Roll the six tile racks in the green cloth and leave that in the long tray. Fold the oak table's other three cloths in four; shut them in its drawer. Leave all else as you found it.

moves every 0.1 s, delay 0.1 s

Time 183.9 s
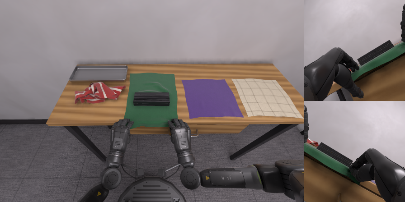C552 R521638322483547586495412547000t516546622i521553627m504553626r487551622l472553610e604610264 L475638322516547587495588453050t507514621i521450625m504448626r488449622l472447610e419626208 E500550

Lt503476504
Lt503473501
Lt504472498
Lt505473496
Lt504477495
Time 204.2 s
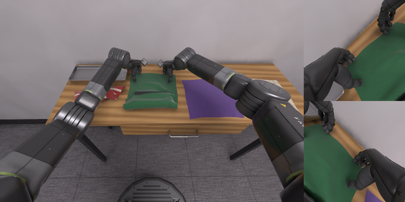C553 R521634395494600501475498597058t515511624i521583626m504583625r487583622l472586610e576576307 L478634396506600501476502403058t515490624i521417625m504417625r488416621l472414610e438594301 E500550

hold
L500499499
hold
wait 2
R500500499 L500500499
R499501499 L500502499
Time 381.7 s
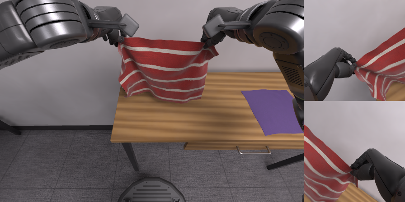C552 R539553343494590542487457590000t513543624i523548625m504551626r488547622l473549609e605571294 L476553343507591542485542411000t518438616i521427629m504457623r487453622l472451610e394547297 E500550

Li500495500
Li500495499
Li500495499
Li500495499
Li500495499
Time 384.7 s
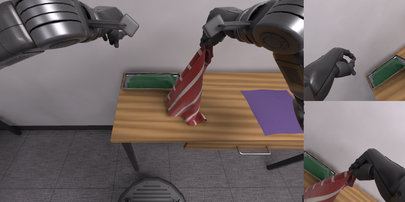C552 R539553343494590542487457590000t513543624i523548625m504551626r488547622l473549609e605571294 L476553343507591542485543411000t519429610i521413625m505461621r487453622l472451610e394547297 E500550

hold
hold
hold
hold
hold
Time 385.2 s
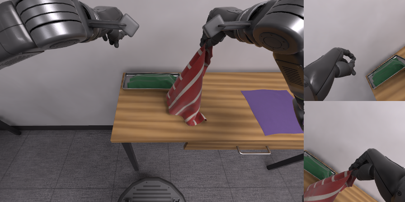C552 R539553343494590542487457590000t513543624i523548625m504551626r488547622l473549609e605571294 L476553343507591542485543411000t519429610i521413625m505461621r487453622l472451610e394547297 E500550

hold
hold
hold
hold
hold
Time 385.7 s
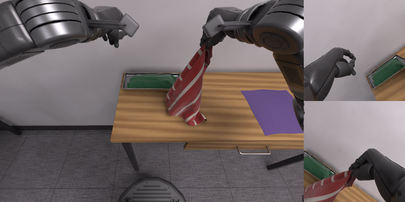C552 R539553343494590542487457590000t513543624i523548625m504551626r488547622l473549609e605571294 L476553343507591542485543411000t519429610i521413625m505461621r487453622l472451610e394547297 E500550

hold
hold
hold
hold
hold
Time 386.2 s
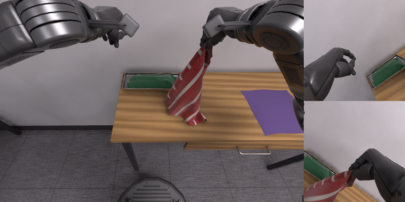C552 R539553343494590542487457590000t513543624i523548625m504551626r488547622l473549609e605571294 L476553343507591542485543411000t519429610i521413625m505461621r487453622l472451610e394547297 E500550

hold
hold
hold
hold
hold
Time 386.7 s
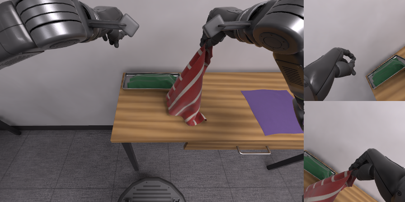C552 R539553343494590542487457590000t513543624i523548625m504551626r488547622l473549609e605571294 L476553343507591542485543411000t519429610i521413625m505461621r487453622l472451610e394547297 E500550

hold
hold
hold
hold
hold
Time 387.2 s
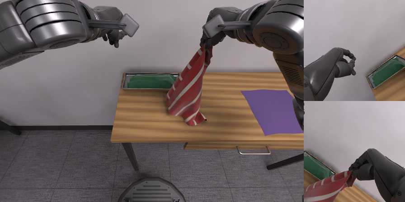C552 R539553343494590542487457590000t513543624i523548625m504551626r488547622l473549609e605571294 L476553343507591542485543411000t519429610i521413625m505461621r487453622l472451610e394547297 E500550

hold
hold
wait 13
R500495499500498500500 L499503497501502500500t497533513i500522500m499475505r500479502l499485500
R499491499501495500500 L498508496502504500500t497546514i500516500m499469506r500479501l499474500
R499486498502490500500 L496515494503507500500t497547510i500505499m499473503r500476500l500475500
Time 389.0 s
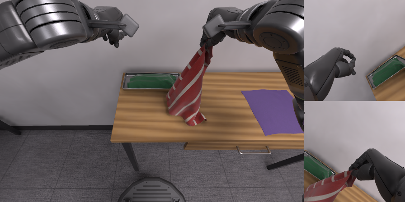C552 R539553343493590542486457589000t513543624i523548625m504551626r488547622l473549609e605570294 L476554343508590542483543411000t517445618i521425626m503448624r487442623l471443610e392548296 E500550

R499484498503487500500 L495519493504509499500t499531503i500492500m501483500r501488499l501483500
R499482498504486501500 L495521492504510499500m501488499r500490499l501490499
R499482499503486501500 L496521493504510499500r500493499
R498482499503486501500 L498520493504510499500
R499483499503486501500 L498520494504509498500
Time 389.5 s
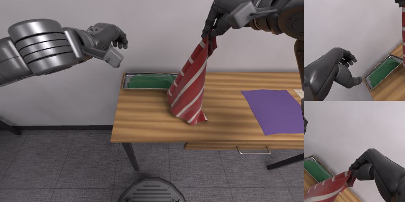C552 R538545343483588544468453583000t512543624i523548625m504551626r488547622l473549609e608570292 L474563341515587546471549418049t515485625i521421626m504421625r487421622l472418609e383557287 E500550

R499484499503486502500 L499519494504509498500
R499485499503486501500 L499518494504509498500
R498485500502486501500 L500517494503510498500
R498486500502486501500 L500516494503510498500
R497486500502486502500 L502516494503509498500
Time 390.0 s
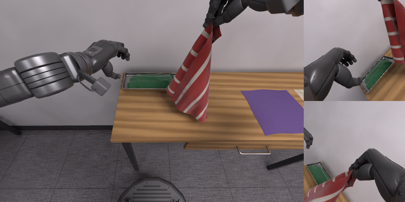C552 R537538344472586542451449571000t512543624i523547625m504551626r488547622l473549609e609570291 L474572338525584548460554426050t515486625i521421626m504421625r487420622l472418609e376564277 E500550

R497486499502486502500 L503516494503509498500
R497487499502486502500 L505516495503509498500
R497487500502486502500 L505515495503509498500
R497488500502486502500 L506515495503509498500e497505491
R497488500501486502500 L507515495503508498500e497505493
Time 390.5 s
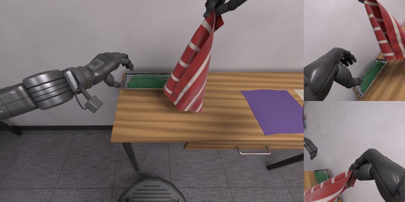C552 R535532344460584537438446556000t512542624i523547625m504551626r488547622l473549609e607570293 L477580336535581548452559436050t515486625i521421626m504421625r487420622l472418609e374568271 E500550

R497489500501486502500 L508514496503508498500
R496490500501486501500 L509513495502508498500
R496491500501488501500 L508510496502507498500
R497493500501491501500 L506507497502505498500
L504503498501503499500
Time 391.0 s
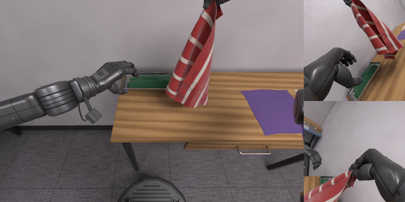C552 R533527344451582528428443541000t512542624i522547625m504551626r488547622l473549609e603568297 L481586334544577546446563445050t515486625i521421626m504421625r487420622l472418609e373571269 E500550

hold
hold
hold
hold
hold
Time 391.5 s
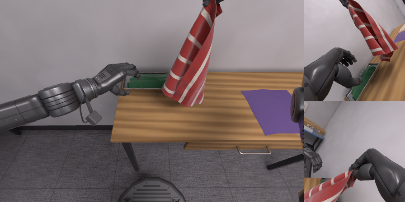C552 R533527344450582527428443539000t512542624i522547625m504551626r488547622l473549609e602568297 L482587334545577545445564446050t515486625i521421626m504421625r487420622l472418609e374571270 E500550

hold
hold
hold
hold
hold
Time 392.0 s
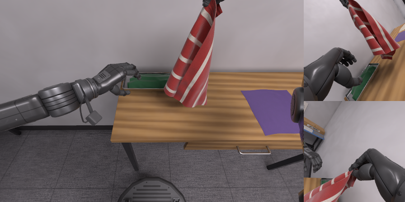C552 R533527344450582527428443539000t512542624i522547625m504551626r488547622l473549609e602568297 L482587334545577545445564446050t515486625i521421626m504421625r487420622l472418609e374571270 E500550

hold
hold
hold
hold
hold
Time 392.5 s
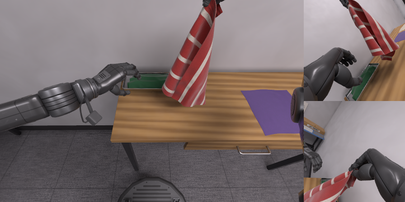C552 R533527344450582527428443539000t512542624i522547625m504551626r488547622l473549609e602568297 L482587334545577545445564446050t515486625i521421626m504421625r487420622l472418609e374571270 E500550

hold
hold
hold
hold
hold
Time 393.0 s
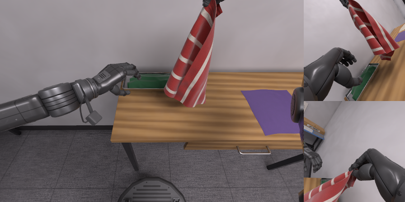C552 R533527344450582527428443539000t512542624i522547625m504551626r488547622l473549609e602568297 L482587334545577545445564446050t515486625i521421626m504421625r487420622l472418609e374571270 E500550

hold
hold
hold
hold
hold
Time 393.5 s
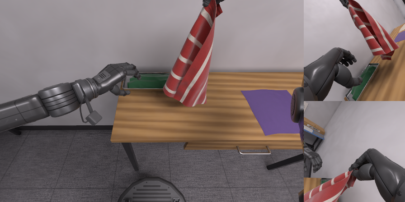C552 R533527344450582527428443539000t512542624i522547625m504551626r488547622l473549609e602568297 L482587334545577545445564446050t515486625i521421626m504421625r487420622l472418609e374571270 E500550

hold
hold
hold
hold
hold
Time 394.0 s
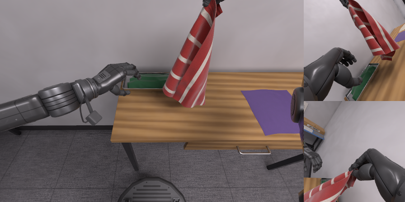C552 R533527344450582527428443539000t512542624i522547625m504551626r488547622l473549609e602568297 L482587334545577545445564446050t515486625i521421626m504421625r487420622l472418609e374571270 E500550

hold
L502497498499499498500t500502500i500498500m500498500r500499500l500498500
L505495497497498495500t500507500i500493500m500493500r500493500l500493500
L510492495494496492500t500512500i500488500m500487500r500488500l501491499
L513489493492495489500t500513500i500488499m500487500r500487500l501492498
L515488492491494488500m500492500
L514488493491494488500
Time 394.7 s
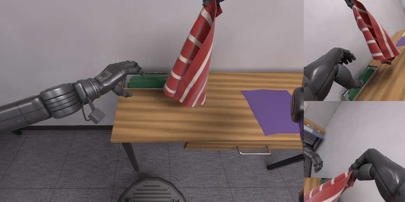C552 R533527344450582527428443539000t512542624i522547625m504551626r488547622l473549609e602568297 L486584332551575542456565438076t515499625i521408625m504407625r487407622l473408608e376575272 E500550

L514489493491494488500i500499500l500499500
L514489493491494487500
L515489492490494487500
L515488492490494487500l499498499
L514488493490494487500
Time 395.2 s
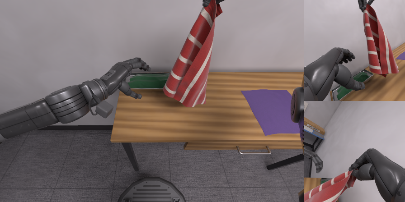C552 R533527344450582527428443539000t512542624i522547625m504551626r488547622l473549609e602568297 L493579329563569536476561424080t515501625i521406625m504406625r487405622l473406607e383584277 E500550

L514489493490494487500
L514489492490493487500
L515489492490493487500e523516513
L514489492491493487500e525516512
L514489492491494487500e526516512
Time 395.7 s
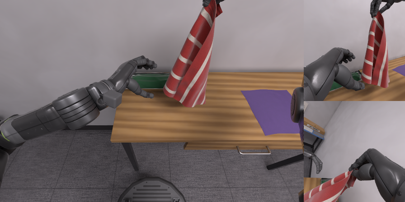C552 R533527344450582527428443539000t512542624i522547625m504551626r488547622l473549609e602568297 L499574326572561532496551414080t515501625i521406625m504406625r487405622l472404606e392591282 E500550

L515490493490494487500e530518512
L515490494490494488500e530516512
L510493496494496492500e521510508
hold
hold
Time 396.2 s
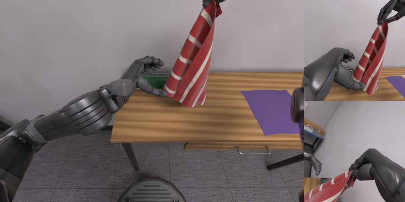C552 R533527344450582527428443539000t512542624i522547625m504551626r488547622l473549609e602569297 L506569323580550531513537408080t515501625i521406625m504406625r487405622l472404606e404598287 E500550

hold
L499498499500500500500
hold
hold
hold
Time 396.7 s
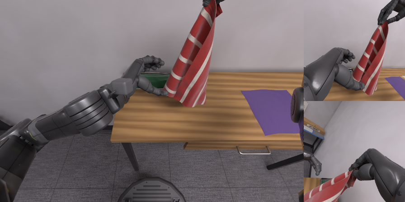C552 R533527344450582527428443539000t512542624i522547625m504551626r488547622l473549609e602568297 L506569323580550532513536408080t515501625i521406625m504406625r487405622l472404606e405598287 E500550

hold
R499499499 L499500499
R499499501 L499500501 B498500500
R499499504 L499499504 B495500500
R499498505 L499498506 B493499500
R499498506 L499498507 B491499500
R499498509 L499499509 B489499500
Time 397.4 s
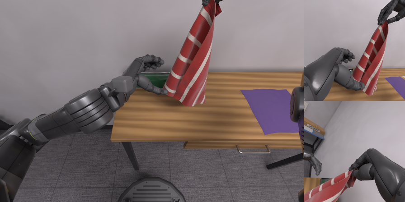C552 R532527346450582527428443539000t512542624i522547625m504551626r488547622l473549609e602568297 L506569325580550532513537408080t515501625i521406625m504406625r487405622l472404606e404597287 E500550

R499499513 L499499512 B487500500
R498499514 L498499514 B486499501
R498499515 L497499515 B486499501
R498499515 L498499516 B485499500
R499499516 L498499516 B484499500
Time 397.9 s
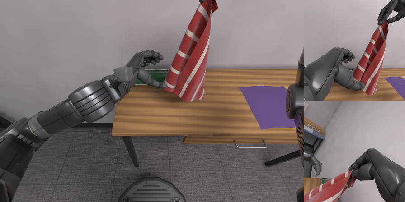C552 R532527353450582527428443539000t512542624i522547625m504551626r488547622l473549609e598566299 L506569332580550531513537408080t515501625i521406625m504406625r487405622l472404606e403596287 E500550

R498499516 L498499516 B483499500
R498498515 L498499515e497494502 B484499501
R498498515 L499499516 B484499500
R498499515 L498499515 B485499500
R499499515 L499500514 B486499500
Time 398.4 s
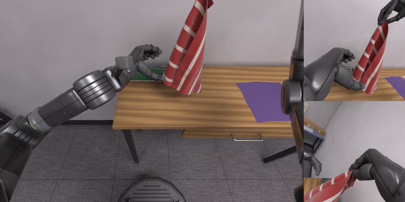C552 R531527360450582527428443539000t512542624i522547625m504551626r488547622l473549609e596565302 L505569340581550531513537408080t515501625i521406625m504406625r487405622l472404606e403594288 E500550

R499498512 L499498512 B488499500
R499498510 L499498511 B490499500
R499499509 L499499509 B491500500
R499499507 L499499506 B493500501
R499499504 L499499504 B495500500
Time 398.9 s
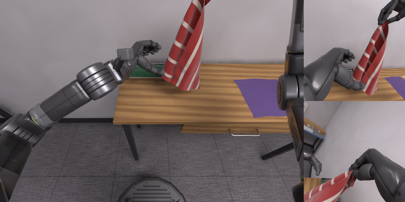C552 R531527367450582527428443539000t512542624i522547625m504551626r488547622l473549609e592563304 L505569346580550531513536408080t515501625i521406625m504406625r487405622l472404606e403593289 E500550

hold
hold
hold
hold
hold
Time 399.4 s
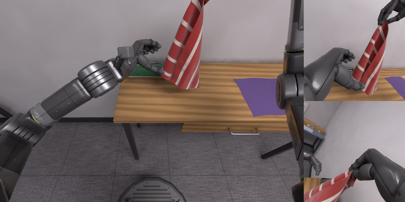C552 R531527368450582527428443539000t512542624i522547625m504551626r488547622l473549609e592562304 L505569347580550531513536408080t515501625i521406625m504406625r487405622l472404606e403593289 E500550

hold
hold
L502497498499499498500
L505495497497498495500
L509493494494496492500
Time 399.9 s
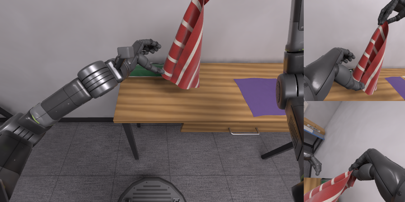C552 R531527367450582527428443539000t512542624i522547625m504551626r488547622l473549609e592562304 L506569347581549532514535408080t515501625i521406625m504406625r487405622l472404606e405594290 E500550

L511491493492495490500
L513490491492495489500
L513490492492495489500
L513490492492495489500
L513489491491495489500
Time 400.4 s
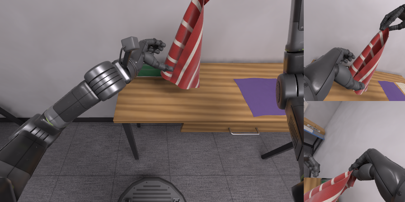C552 R531527367450582527428443539000t512542624i522547625m504551626r488547622l473549609e592562304 L511565344586539533526520406080t515501625i521406625m504406625r487405622l472404606e416599292 E500550

L513490491491494489500
L513490491492494489500e528505505
L511491493494495491500
L508493495495497493500
L504496497
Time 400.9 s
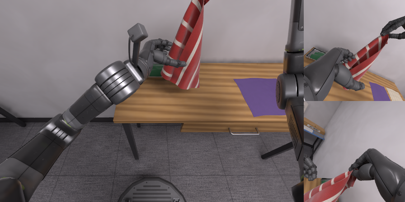C552 R531527368450582527428443539000t512542624i522547625m504551626r488547622l473549609e592562304 L517560341589529536537503407080t515501625i521406625m504406625r487405622l472404606e428602294 E500550

L500498498
hold
hold
hold
hold
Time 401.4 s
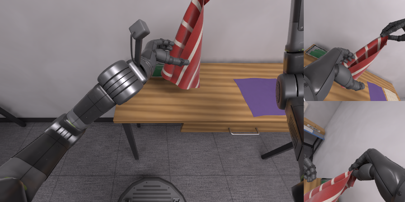C552 R531527368450582527428443539000t512542624i522547625m504551626r488547622l473549609e592562304 L518560340589528536537500407080t515501625i521406625m504406625r487405622l472404606e429602294 E500550

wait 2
L501500502502501500500
L504500505504502500500
L508501509506503500500
L511501511508504501500
L513501511508504501500
L513501509507503501500
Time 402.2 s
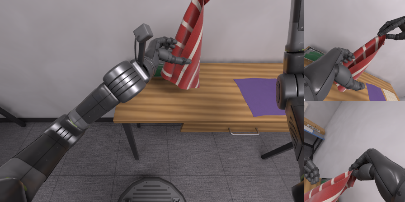C552 R531527368450582527428443539000t512542624i522547625m504551626r488547622l473549609e592562304 L522560344590526534533509406080t515501625i521406625m504406625r487405622l472404606e428602294 E500550

L513500506504502500500
L514501503502501500500
L514500501
L514500501e512498504
L514500500e512498504
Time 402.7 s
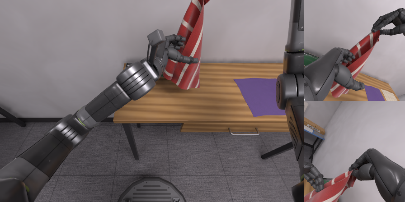C552 R531527367450582527428443539000t512542624i522547625m504551626r488547622l473549609e592562304 L529561347591524533530513406080t515501625i521406625m504406625r487405622l472404606e433603295 E500550

L514500500e512498503
L512500499
L508499499
L504499499
hold
